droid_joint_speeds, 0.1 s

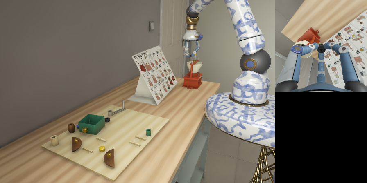R joints 18 21 -27 94 10 66 -69, 414 -295 238, 0 -2 -100, 93 36 0, 20, tips 0 -17 145, 15 9 145, -16 10 146. Torso joints 582. Base. Camera 79 968 475, 46 -81 -35, -87 -49 -2

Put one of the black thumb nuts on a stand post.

[0.43, 0.31, 0.08, -0.37, 0.15, 0.08, -0.68, 0.97, 0.000, 0.000, 0.000, 0.000, 0.000, 0.000, 0.000, 0.000, 0.000, 0.000, 0.000, 0.000, 0.00]
